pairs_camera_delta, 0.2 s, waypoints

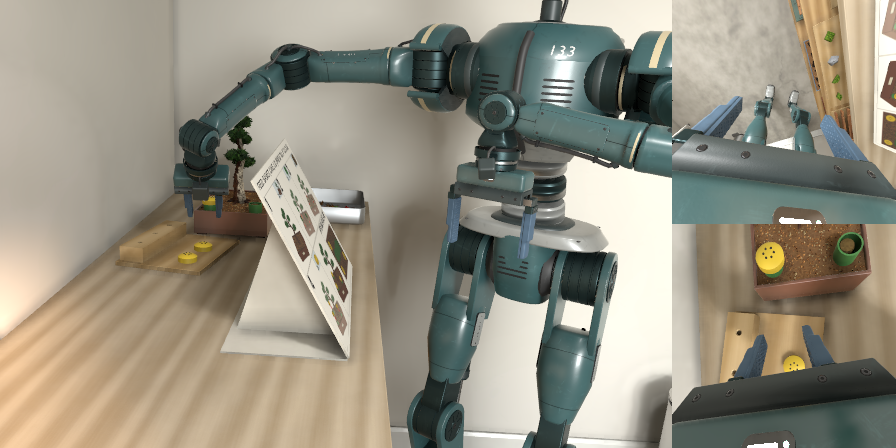R -288 -29 1462, -9 67 74, 99 2 10, 50. L 242 29 1067, -5 96 26, -81 -20 55, 110. Base. Camera 1317, 5 -96 -26

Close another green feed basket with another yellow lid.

R: position x=+3 y=+22 z=-31 rotation rx=-1.2 ry=-8.1 rz=-2.1 | L: position x=+0 y=+0 z=+0 | base forward=+0 left=+0 turn_left=+0.0
